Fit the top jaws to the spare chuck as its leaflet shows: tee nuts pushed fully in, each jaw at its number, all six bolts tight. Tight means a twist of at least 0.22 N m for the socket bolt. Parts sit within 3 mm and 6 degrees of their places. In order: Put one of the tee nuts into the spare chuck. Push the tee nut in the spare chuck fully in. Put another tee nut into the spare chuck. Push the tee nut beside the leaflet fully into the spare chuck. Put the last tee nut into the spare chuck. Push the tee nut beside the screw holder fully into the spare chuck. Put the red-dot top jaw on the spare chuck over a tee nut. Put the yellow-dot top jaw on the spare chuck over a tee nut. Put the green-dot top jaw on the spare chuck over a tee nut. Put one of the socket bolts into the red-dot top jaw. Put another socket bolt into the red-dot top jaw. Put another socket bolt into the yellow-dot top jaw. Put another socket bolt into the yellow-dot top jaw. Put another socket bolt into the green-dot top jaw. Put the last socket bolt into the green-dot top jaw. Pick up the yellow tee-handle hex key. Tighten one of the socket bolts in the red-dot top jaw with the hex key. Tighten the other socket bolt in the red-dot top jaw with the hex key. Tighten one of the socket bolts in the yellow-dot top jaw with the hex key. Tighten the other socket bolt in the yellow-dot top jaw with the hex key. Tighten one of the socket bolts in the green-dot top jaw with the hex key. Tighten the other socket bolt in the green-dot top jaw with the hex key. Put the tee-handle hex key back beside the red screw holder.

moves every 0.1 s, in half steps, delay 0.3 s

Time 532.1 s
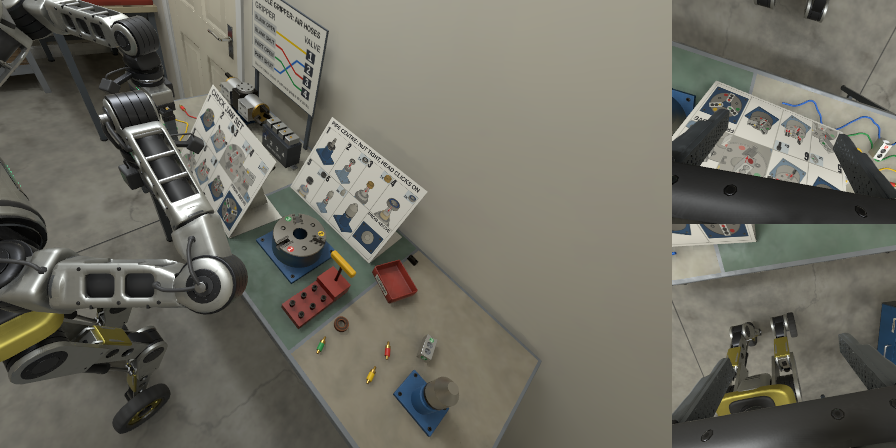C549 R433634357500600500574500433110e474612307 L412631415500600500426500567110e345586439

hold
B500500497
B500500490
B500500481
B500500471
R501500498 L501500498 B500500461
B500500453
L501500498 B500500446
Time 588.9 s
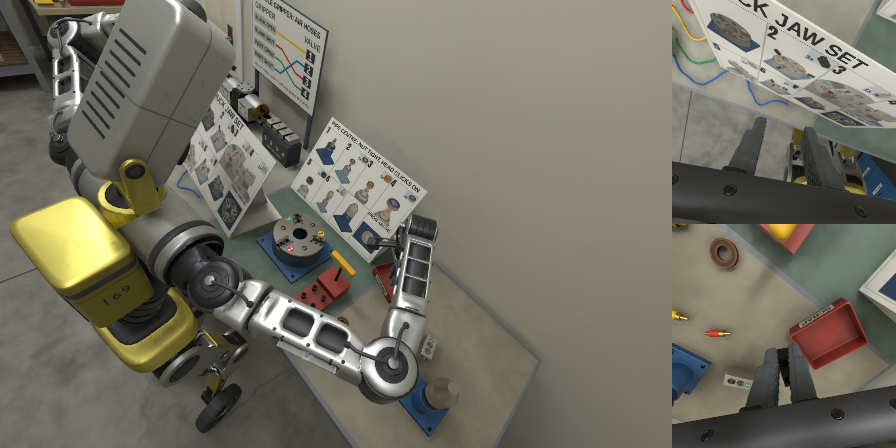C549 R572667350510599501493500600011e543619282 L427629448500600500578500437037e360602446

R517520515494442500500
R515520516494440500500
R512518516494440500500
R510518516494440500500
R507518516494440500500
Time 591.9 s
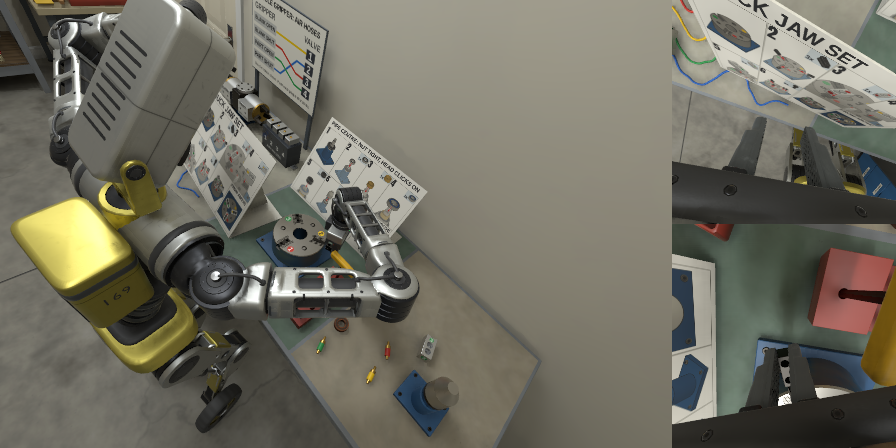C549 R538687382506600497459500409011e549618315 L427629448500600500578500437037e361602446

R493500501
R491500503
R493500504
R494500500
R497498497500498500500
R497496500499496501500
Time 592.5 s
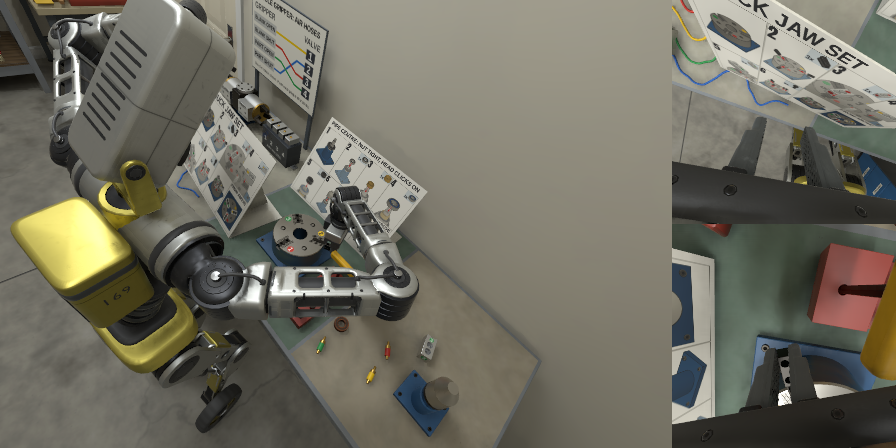C549 R536687383506600497459500409011e549618316 L427629448500600500578500437037e361602446

R497496503500492503500
R497500506501488504500
R496502507504488507500
R493504507504490507500
R491504505504492507500
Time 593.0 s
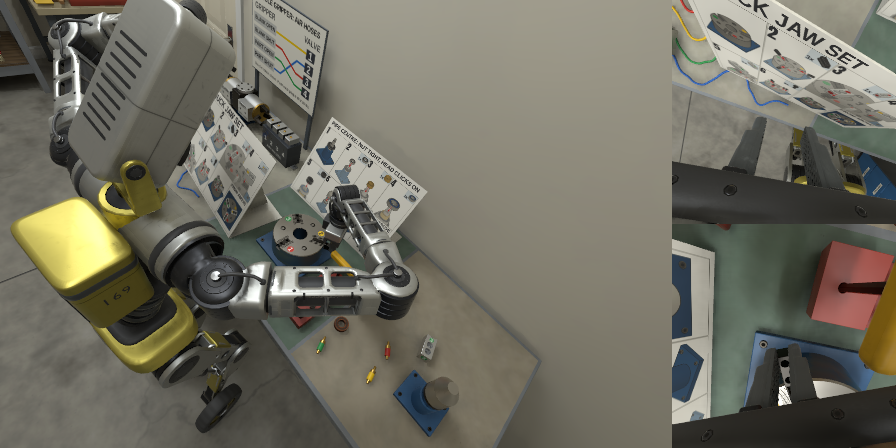C549 R535687383505600497465499406011e549618316 L427629448500600500578500437037e361602446

R490502504
R490502504499498501500
R490500504
R490500504500500500500
hold
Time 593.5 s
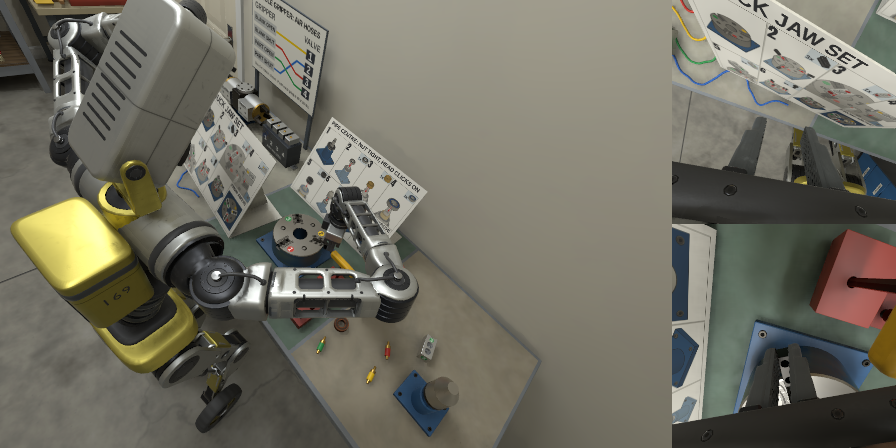C549 R533687384500600500471500404011e549619316 L427629448500600500578500437037e361602446

hold
hold
R500502500500500500526
hold
hold
hold
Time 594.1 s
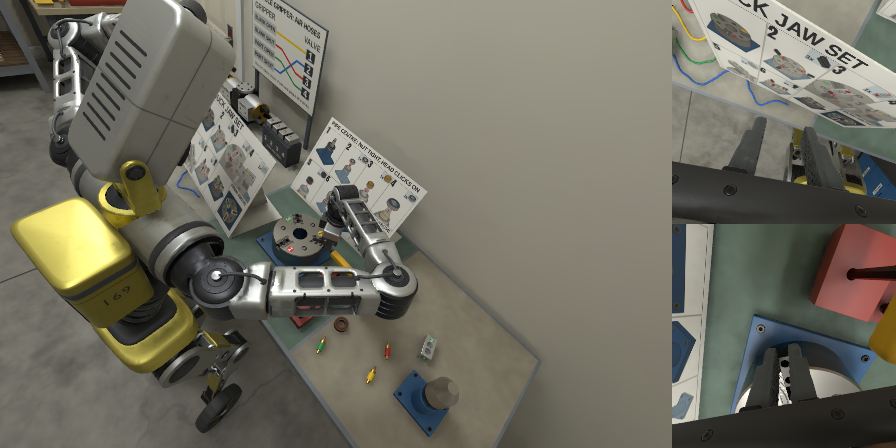C549 R531687385500600500471500404016e549619316 L427629448500600500578500437037e361602446

R510498499
R527496494500502500500
R531496504
R522496526
R505498534
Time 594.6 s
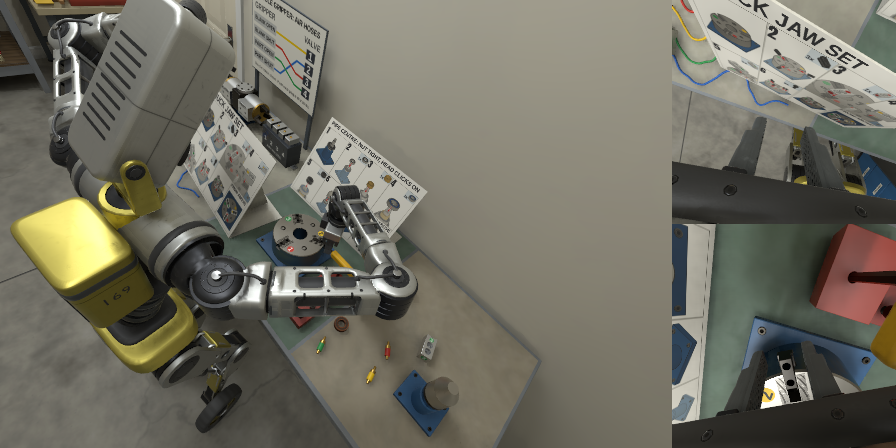C549 R534687384500600500470500405037e549619315 L427629448500600500578500437037e361602446

R487500524
R478500512e498494516
R480500505e498492510
R483500505
R484500504
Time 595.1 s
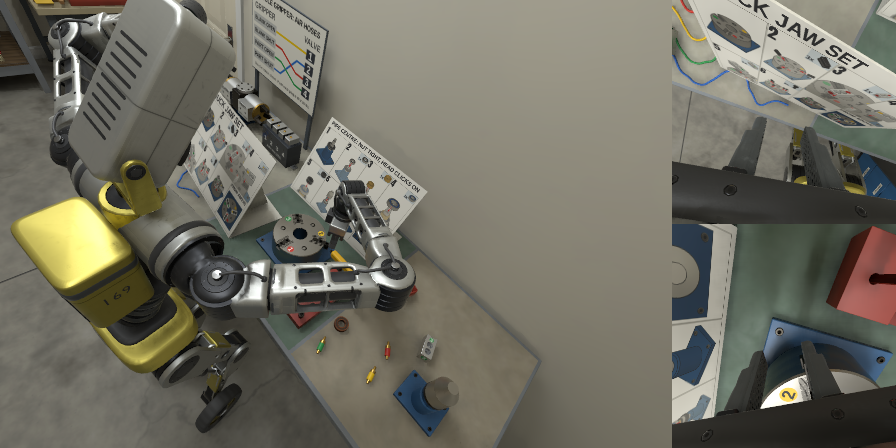C549 R534686390500600500470500405037e549619321 L427629448500600500578500437037e361602446

R489498503
hold
R499500501
hold
hold
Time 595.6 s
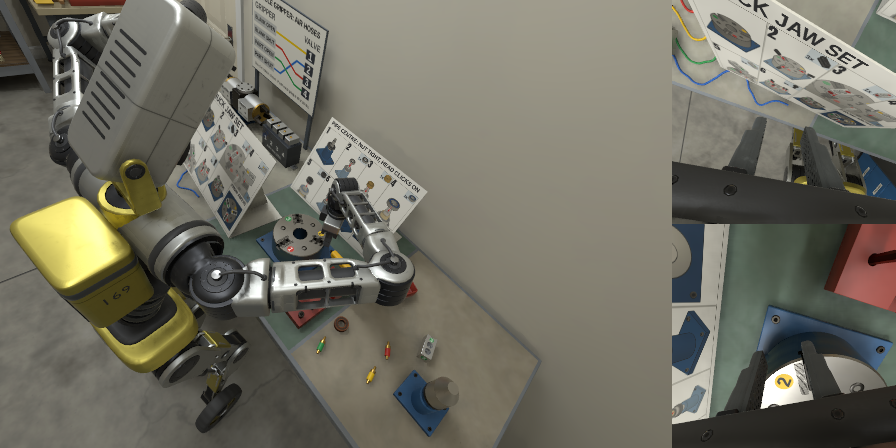C549 R531686391500600500470500405037e548618322 L427629448500600500578500437037e361602446

hold
R513484496500500500509 L488512511500486500510
R531468489500504500500 L477524525500468500500
R559464477500514500500 L467534535500454500500
R583468465500524500500 L462540542500446500500
R592472454500534500500 L461544543500442500500
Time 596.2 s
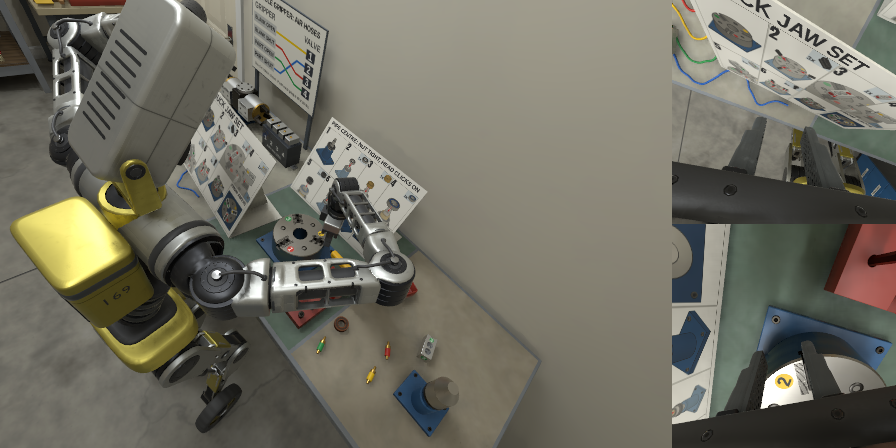C549 R533684390500600500470500405047e549617320 L425631450500600500583500444048e358604445

R589476446500540500500 L459544544500442500500
R585480438500544500500e497494442 L458544546500442500500
R581484431500550500500 L459544544500440500500
R574488424499554499500 L459544544501440501500
R570494420499558499500 L459544544501442501500
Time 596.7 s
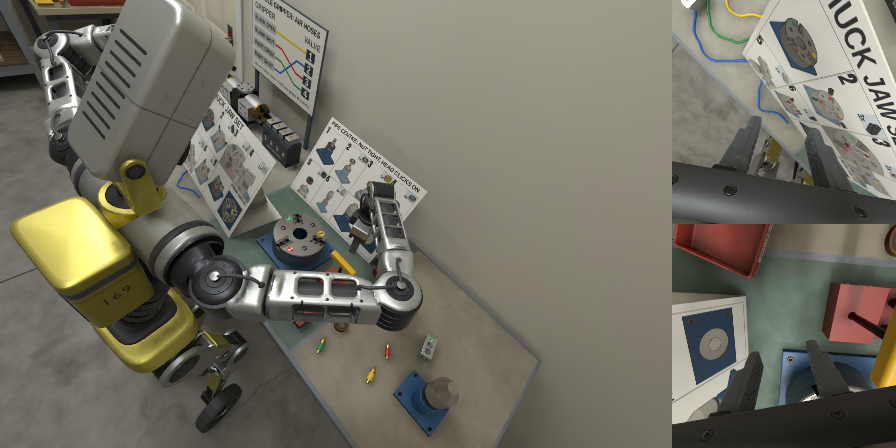C549 R558675377500600500440500420046e549616305 L413644463500600500600500499047e349612442

R566496415500560500500 L458544543500442500500
R562500414500560500500 L459544541500442500500
R560504415499560499500 L461544540501442499500
R561510417499560499500 L461544540501442501500
R560518421500556500500 L459542539501442501500
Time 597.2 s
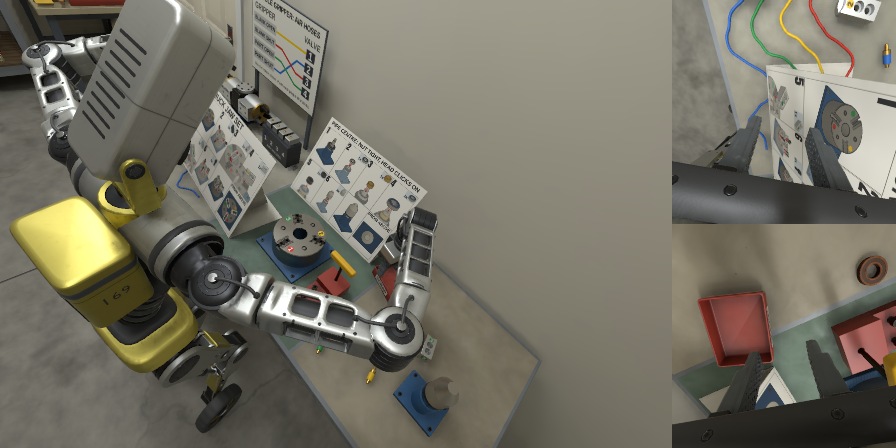C549 R575674356500600500409500459046e546619289 L403655474500600499587500549047e342618439

R558526425500552500500 L461542537500442500500
R558534431500548500500 L461542537500442500500
R557540438499544499500 L461542537500442500500
R554546443499538499500 L461542534501442499500e497502494
R549548450500534500500 L462542533501442501500e499498496
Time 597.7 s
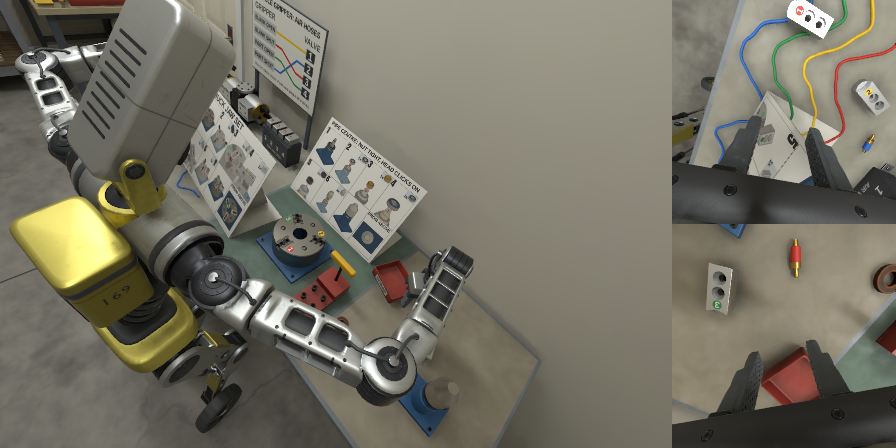C549 R592678334500600500401499513046e543622281 L392667485500600500547500588047e339622437

R541542461500526500500 L462540533501442501500
R529532472499518499500 L462542533500442500500
R516516485499510499500 L462542533500440500500
L462542533500442500500
L464540532503444500500
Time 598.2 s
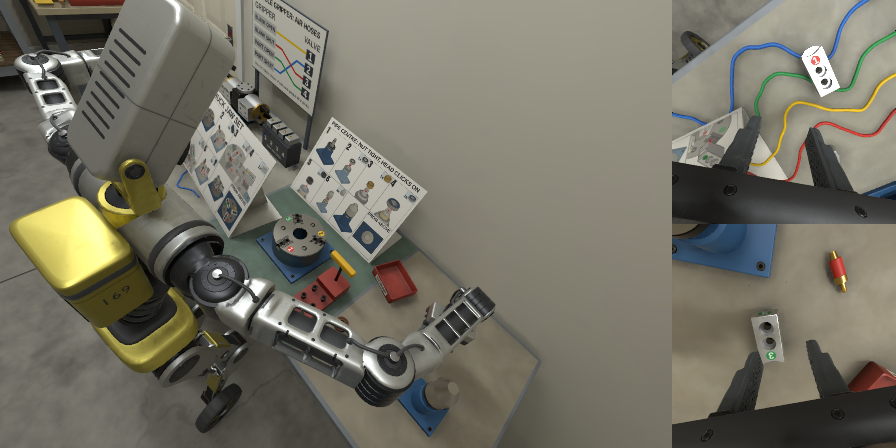C549 R606691319499600500410499545046e544625283 L380680496500600499486500599047e339622437

L465538527503448500500
R500500500 L474528522500460500500
L483520517500472500500
L491510508500484500500
hold
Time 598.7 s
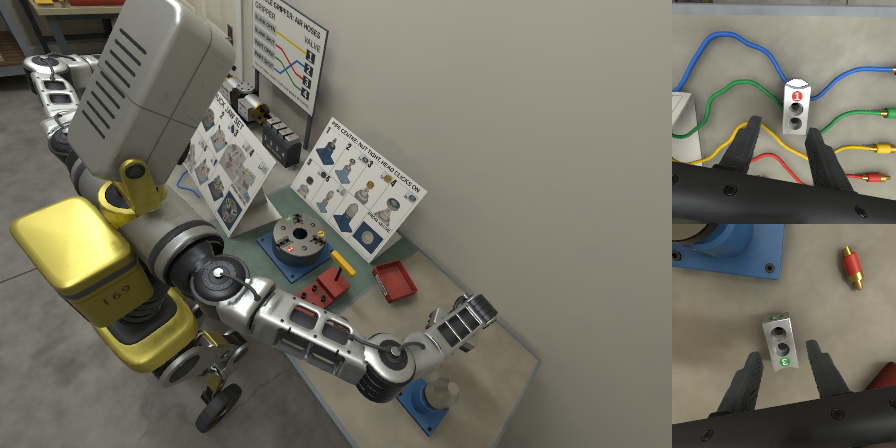C549 R606692319500600500411500546046e544625284 L371690503500600500442500582047e342624439

hold
L499514496
L497528491
L497534494
L499534499
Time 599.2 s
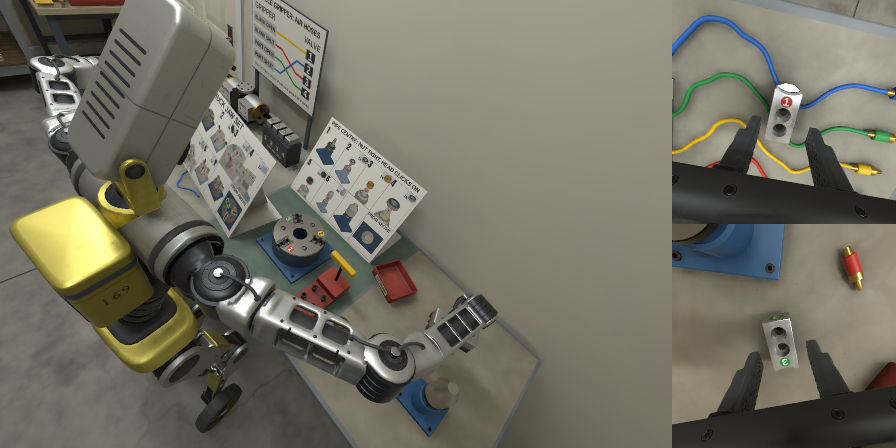C549 R606692319500600500411500546046e544625284 L370692505500600500435500576047e342624439

L500530500
L500526500
L500514500
hold
L500500500
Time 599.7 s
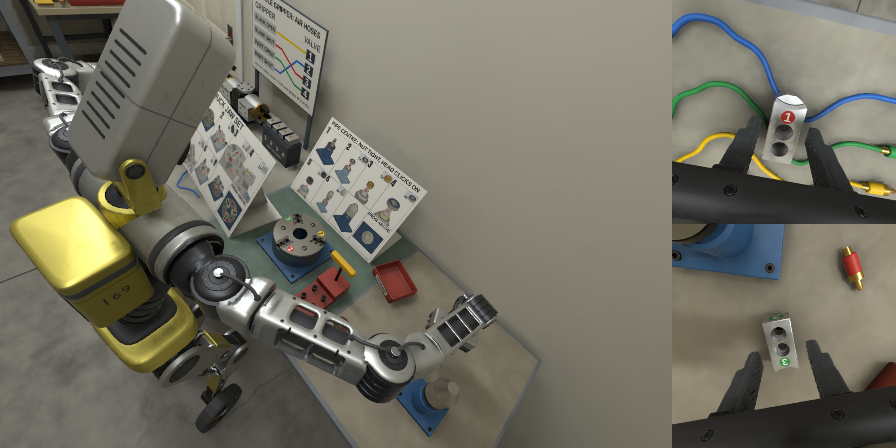C549 R606692319500600500411500546046e544625284 L369701504500600500435500576047e343626440

hold
L500500500500500500460
L500500500500500500460
L500500500500500500461
hold
hold
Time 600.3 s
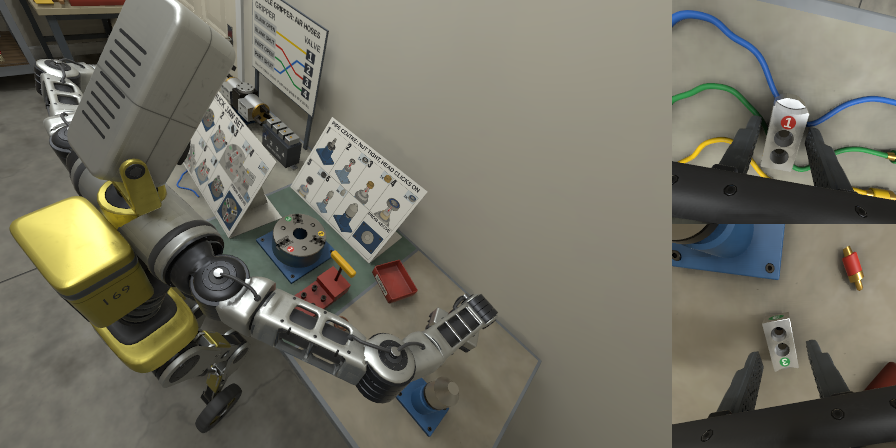C549 R606692319500600500411500546046e544625284 L369702504500600500435500576031e343626440

hold
L501470499
L506440494
L516416488
L525402479
L529396475
L529396475500500500500
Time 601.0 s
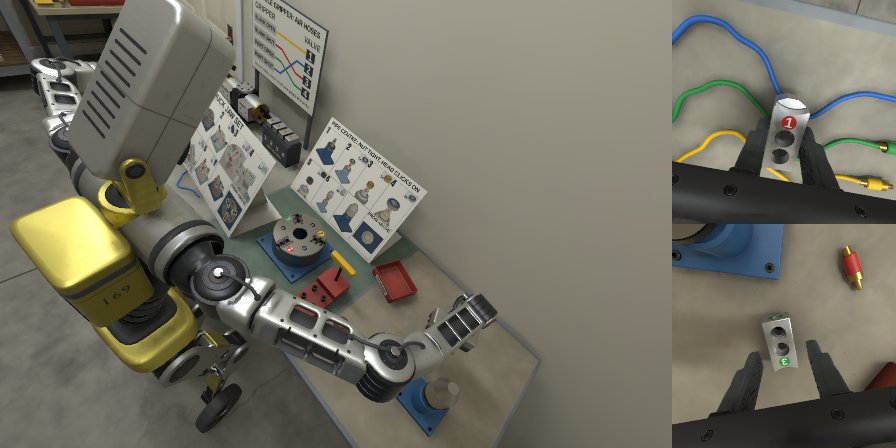C549 R606692319500600500411500546046e544625284 L370694503500600500435500576031e340624438

L530396477e503480500
L532396475e508474503
L536400471500504500500
L540404464499510501500
L549416453499522501500
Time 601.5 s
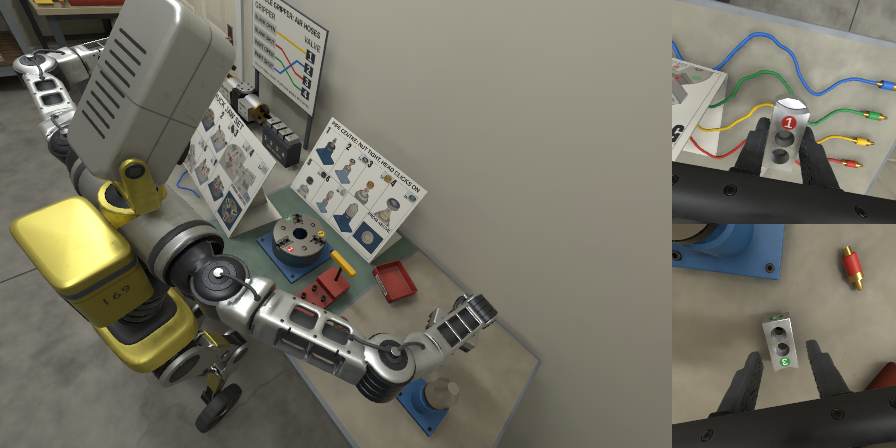C549 R606692319500600500411500546046e544624284 L379662496500600501435500576031e339620437

L559430446500532500500
L567446437499542499500
L574462430499552499500
L577480424500558500500
L578490423499562501500
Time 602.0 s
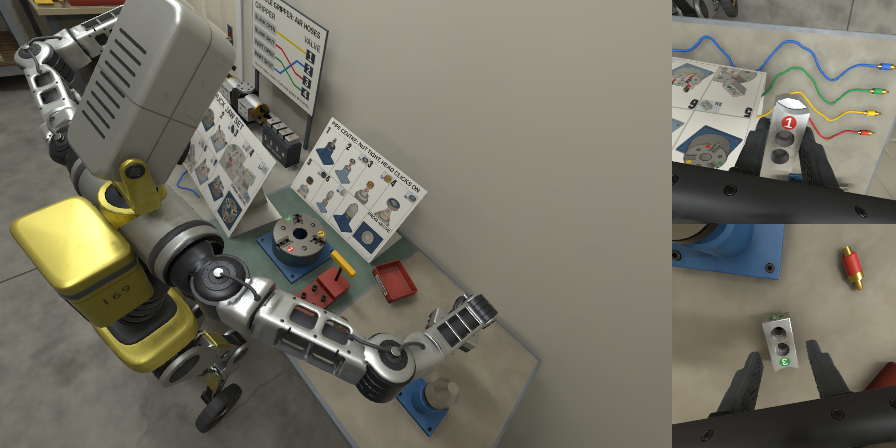C549 R606692319500600500411500546046e544625284 L393641482500600501455499589031e343615439

L580494421497564500500e527476513
L581496423499564499500
L580496421499564499500
L580496421499564499500
L581496423499564499500
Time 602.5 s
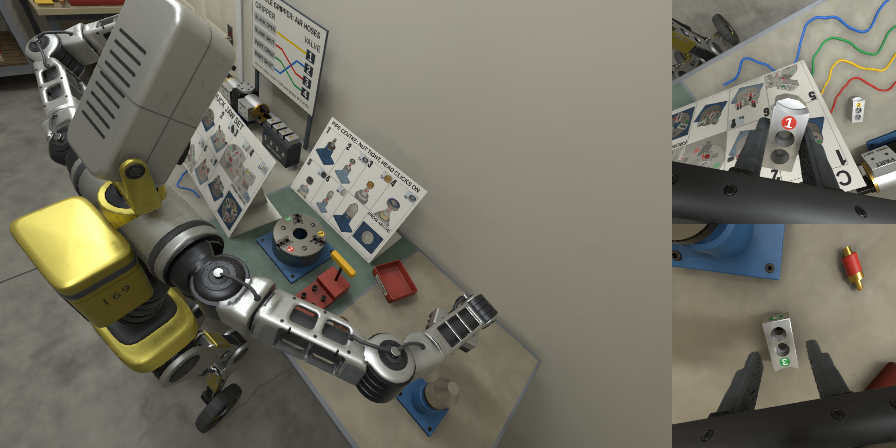C549 R606692319500600500411500546046e544625284 L412637463499600501506499600031e350609443

L580496421497562500500e567466519
L580496421497562500500e572464514
Re499494499 L580494421499564499500e580468512
L580494421499564499500e589472509
L580496421499564499500e595474504
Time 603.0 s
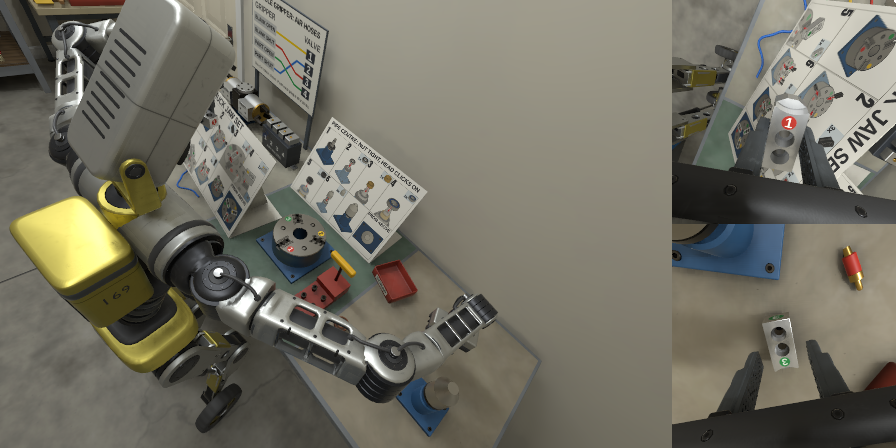C549 R606692319500600500411500546046e544625284 L436636439499600501566500575031e368600448

L580496421499564499500e598478498
L578494423499562499500e601480490
L580494424499562499500e602484483
L578496423499562499500e604490476
L578494423499562499500e601492467
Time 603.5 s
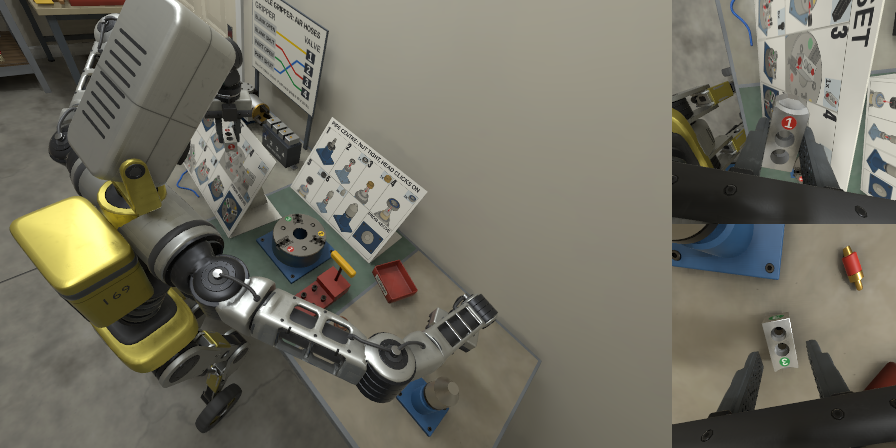C549 R606692319500600500411500546046e544624284 L458634417500600500597500523031e394593448

L578494423499564499500e600496460
L578498423500564500500e599500453
L578504426501562499500e593504447
L577522433500558497500e583516448
L571546441499552499500e573530455
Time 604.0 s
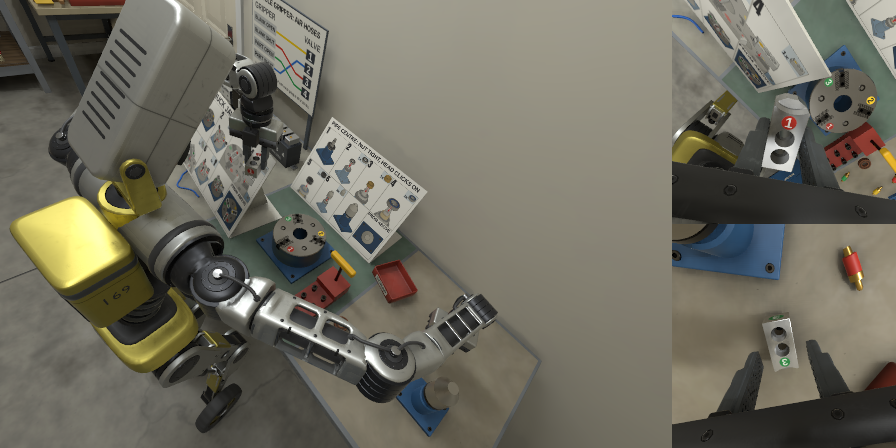C549 R606692319500600500411500546046e544624284 L477633397499600500595500468031e423591437

L556572460499538499500e554540470
L540594478499524499500e536546488
L524604496499512499500
L514608509
L510606513501500499500
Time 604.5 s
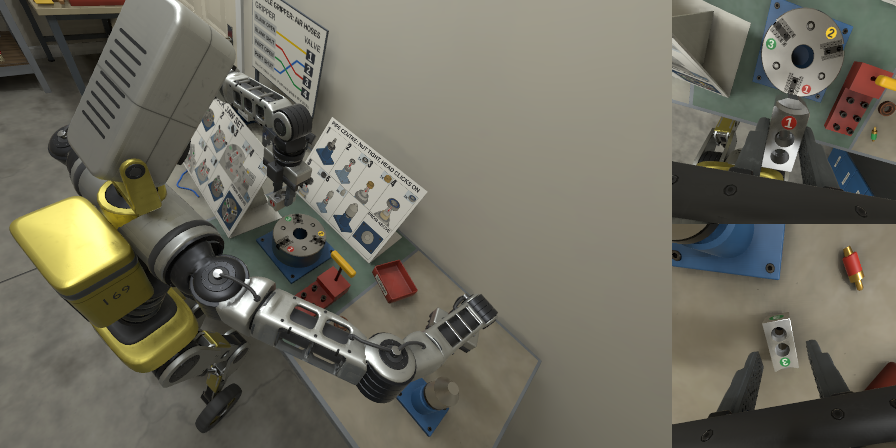C549 R606692319500600500411500546046e544624284 L495645381500600500570500429031e441600427

L507598510
L506578506e506534503
L503554503
L501526501
L500508500
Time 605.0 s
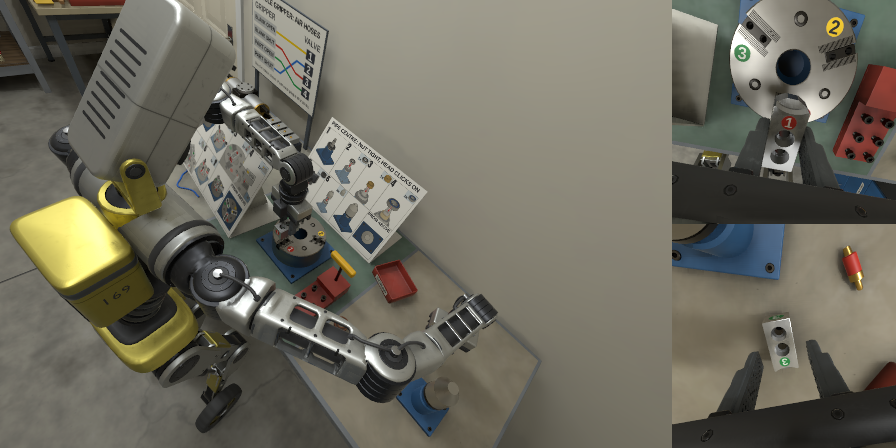C549 R606692319500600500411500546046e544624284 L499674383500600500567500426031e444614429

hold
hold
L499502501499500501500
L499506501
L501508501499500501500
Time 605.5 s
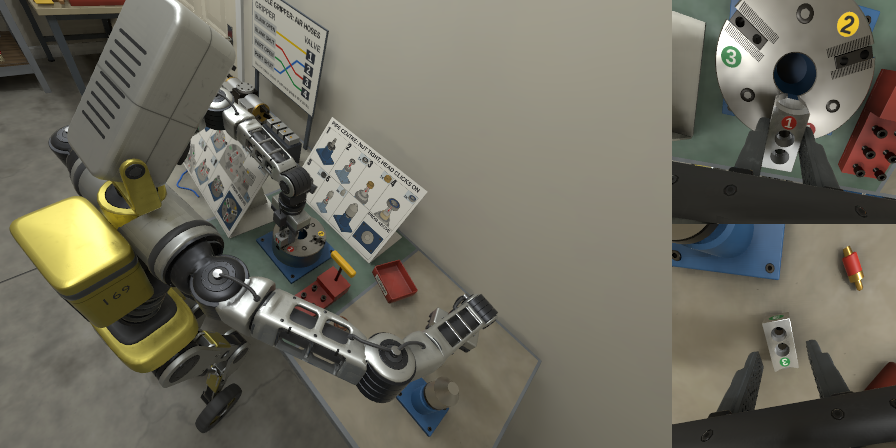C549 R606692319500600500411500546046e544624284 L499679383500600500567500426031e444616429

L500506500
L500506500
L500506500
L500504500
L500504500
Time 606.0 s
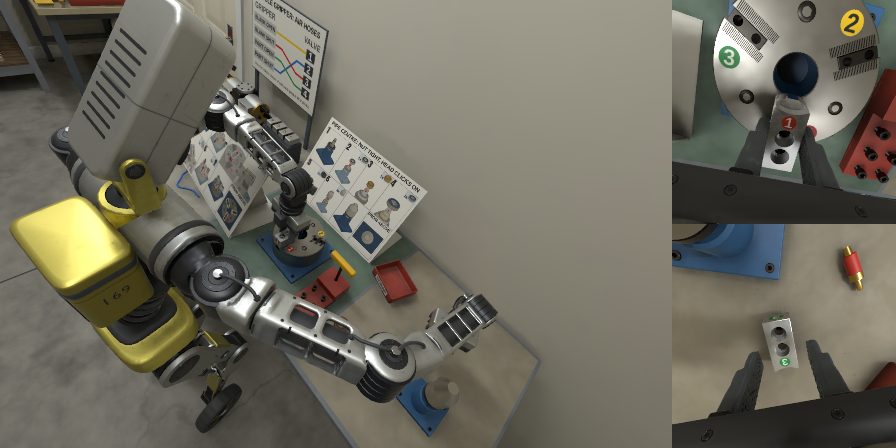C549 R606692319500600500411500546046e544624284 L499682383499600499567500426031e444617429

hold
hold
L500502500500500500512
hold
hold
hold
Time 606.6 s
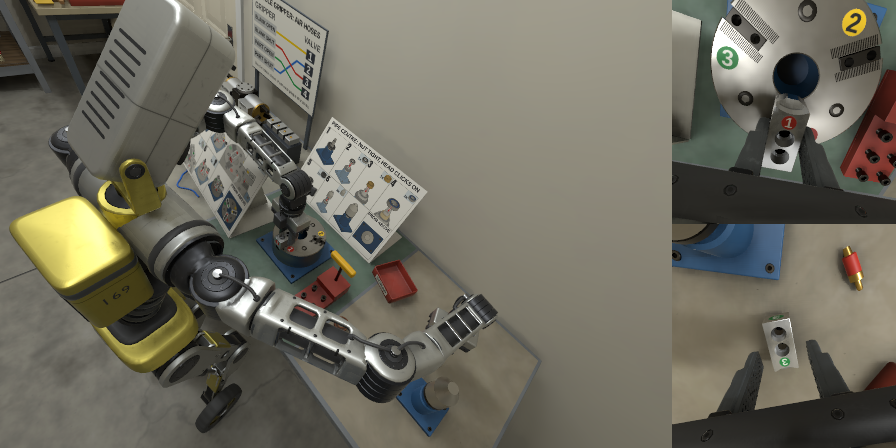C549 R606692319500600500411500546046e544624284 L499682383500600499567500426033e444618429

hold
hold
L499472501500500500504
L496442501
L486418500500498500500
L476406501e481448507
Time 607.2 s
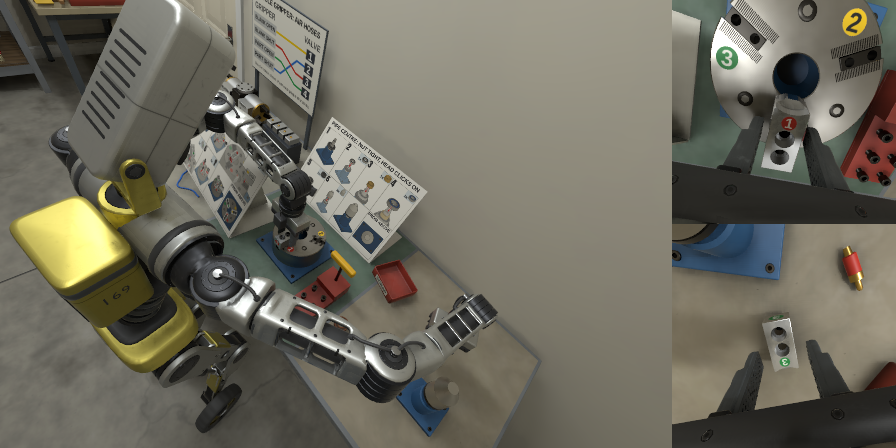C549 R606692319500600500411500546046e544624284 L499680383499600499567500426047e444617429

L470400504500496500500e474442508
L469400505e472446508
L464402512499494501500e466450510
L460406522500490500500
L452420540501484501500
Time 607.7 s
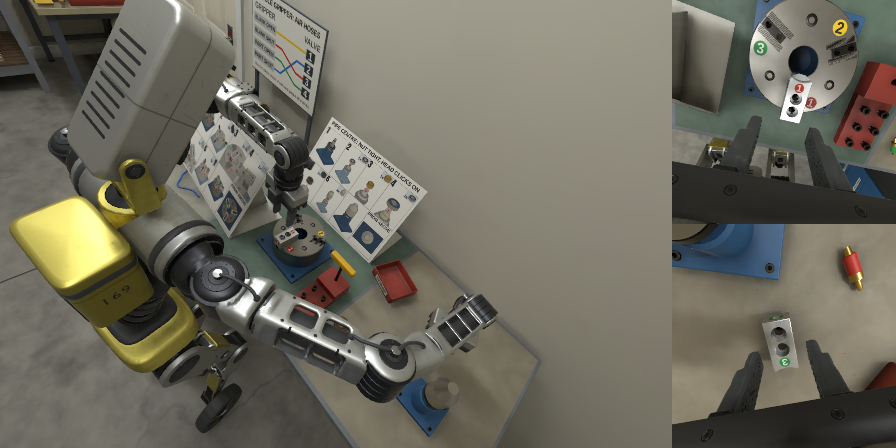C549 R606692319500600500411500546046e544624284 L493654384500600499569499428047e438603431

L448434558501478501500
L446454574500474500500
L446474582500472497500e418494542
L447488589501470499500e416500539
L448496594500468500500e420510535
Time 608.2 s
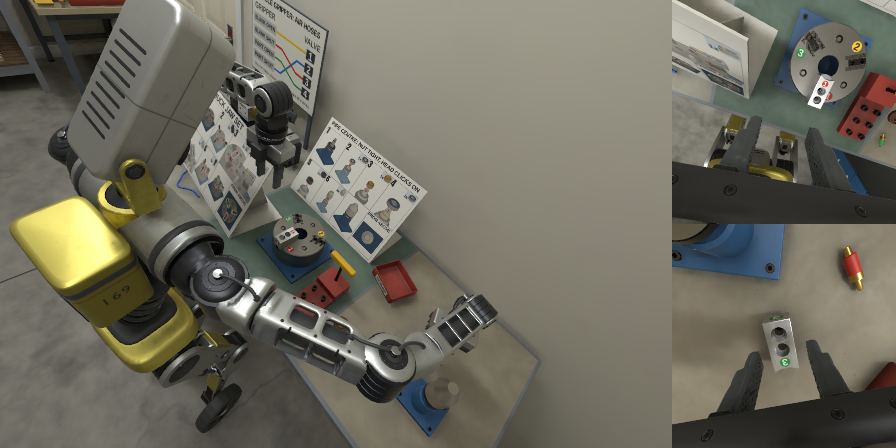C549 R606692319500600500411500546046e544624284 L479634397501600500581499441047e422594439

L448498594500468500500e421514531
L448498594501468499500e422516525
L448498591501468499500e423516518
L448500591500468500500e428514511
R500500500 L450498592501468499500e426500501
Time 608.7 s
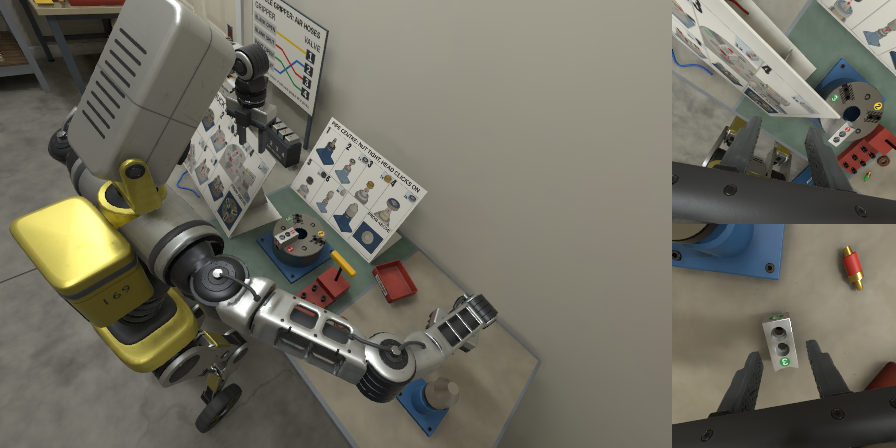C549 R606692319500600500411500546046e544624284 L463632425503600500596497471047e399597449

L448496594500468497500e429500498
L447496592500468497500e442510500
L450498592501468499500e449514499
L450500592501468499500e459514498
L450498592500468497500e465514498
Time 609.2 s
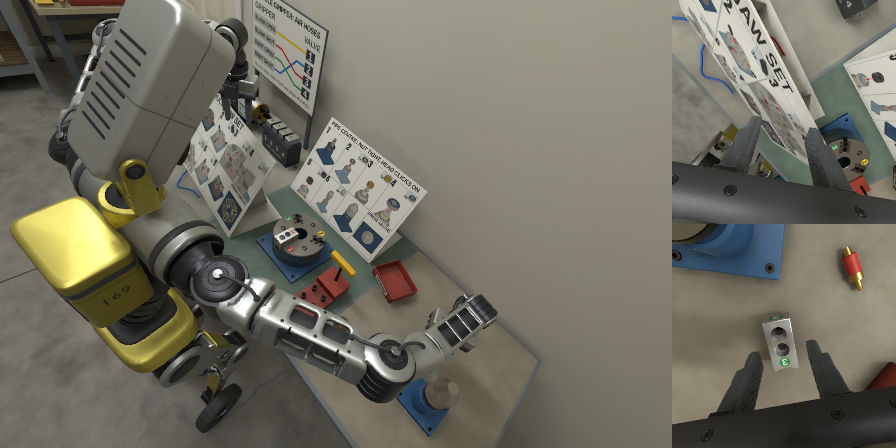C549 R606692319500600500411500546046e544624284 L450631449505600501600495499047e380600450

L447498592499468499500e470512498
L447498592499470499500e479508498
L450498592500468497500e484506498
L450498592500468497500
L450498592500468497500
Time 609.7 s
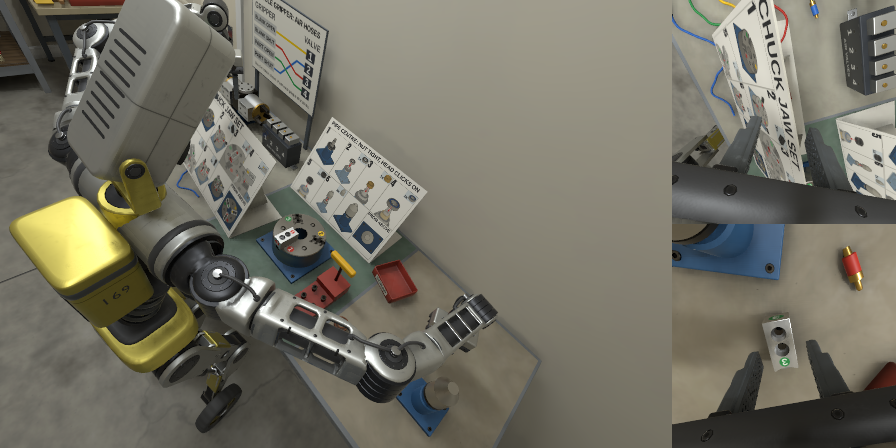C549 R606692319500600500411500546046e544624284 L436631475506600501596494529047e370603450

L450500592501468499500
L451506591500466497500
L454516588500462497500
L457534580499454496500
L464552567499448496500
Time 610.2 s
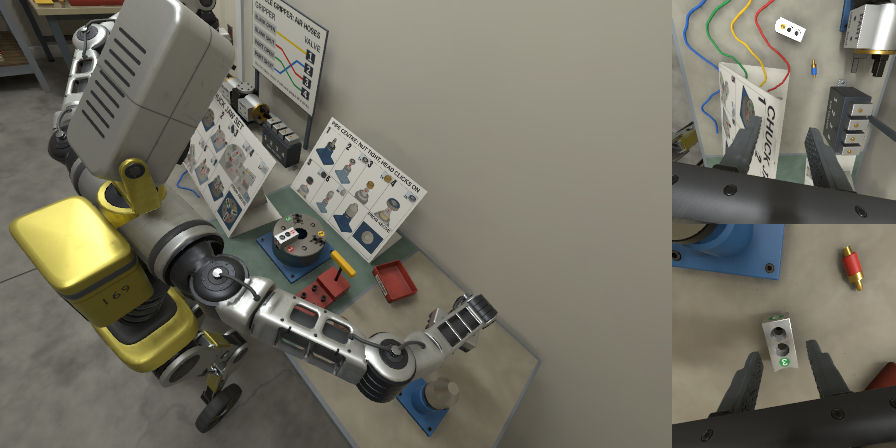C549 R606692319500600500411500546046e544624284 L420632503509600502579491561047e372604450

L475568552499446496500e506520506
L485578536497446494500
L490584521497450494500
L493586513497452494500
L497586508496452496500
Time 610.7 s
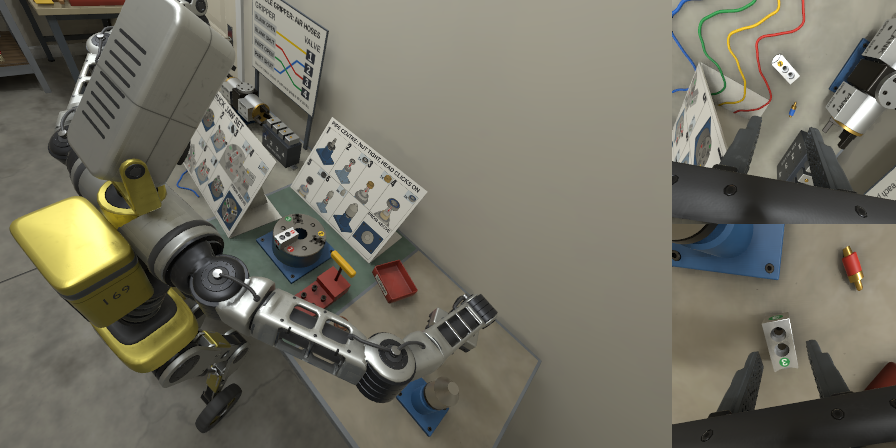C549 R606692319500600500411500546046e544625284 L412649517511599504540491591047e375609452

L498584507494452494500
L497584506494454494500
L494586506494454494500
L496586507496454493500
L496582507497456494500
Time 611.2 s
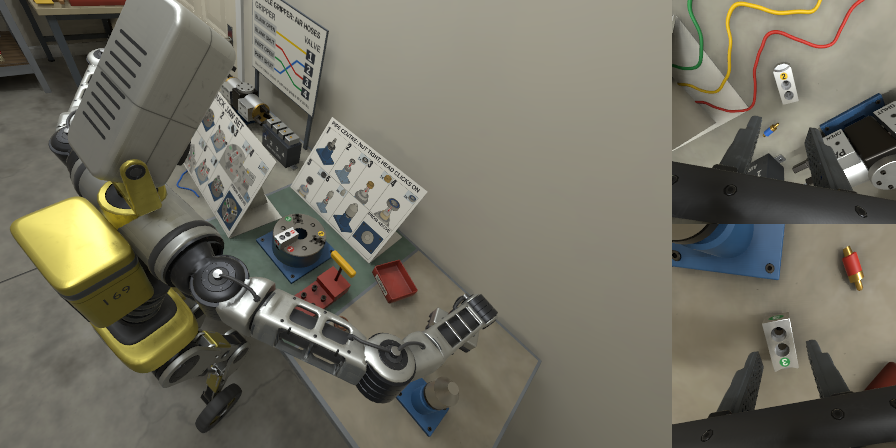C549 R606692319500600500411500546046e544625284 L411671519514599505500495600047e370620453

L497566506496464496500
L497548503496472496500
L499526501499484499500
L499508501500496500500
hold
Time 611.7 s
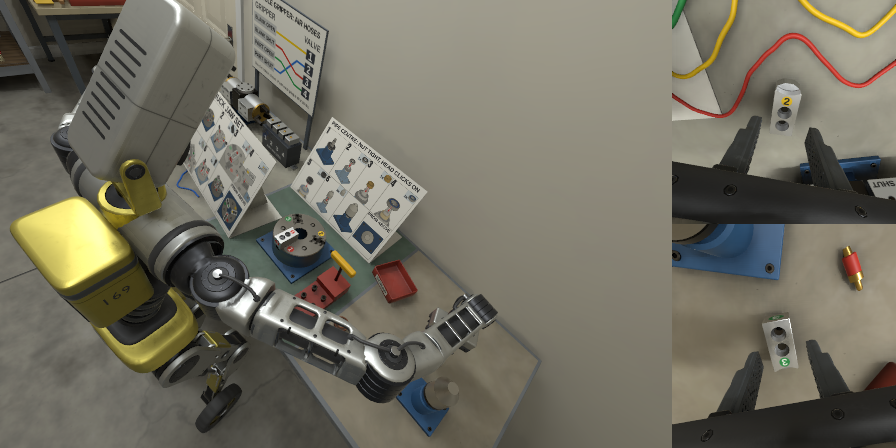C549 R606692319500600500411500546046e544625284 L410691521516598507461500592047e370628453

hold
L501514499
L504530499
L506536500
L504532502e513510505
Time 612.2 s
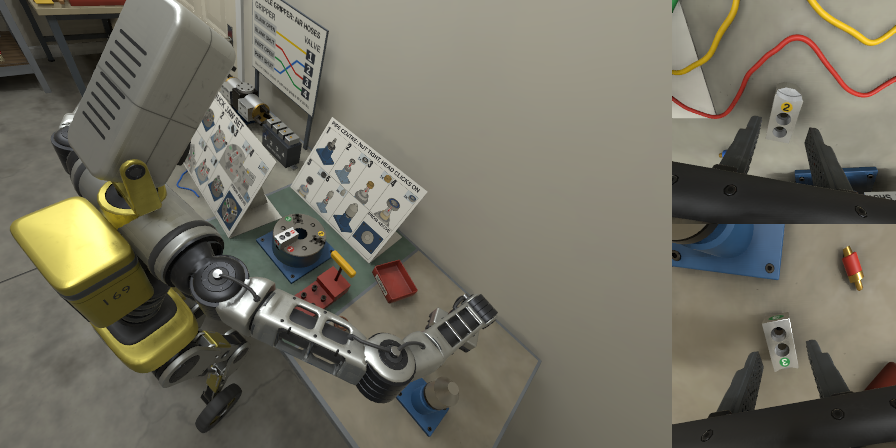C549 R606692319500600500411500546046e544625284 L410694521516598507461500592047e370629453

L504528502e513506502
L504524502
L501516501
hold
hold
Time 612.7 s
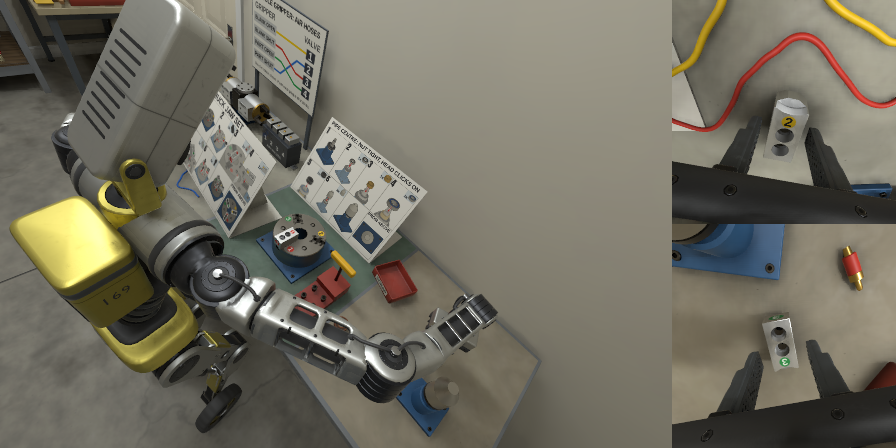C549 R606692319500600500411500546046e544624284 L412701521516598507461500592047e373632453

hold
L500500500
L500500500500500500460
L500500500500500500460
L500500500500500500464
hold
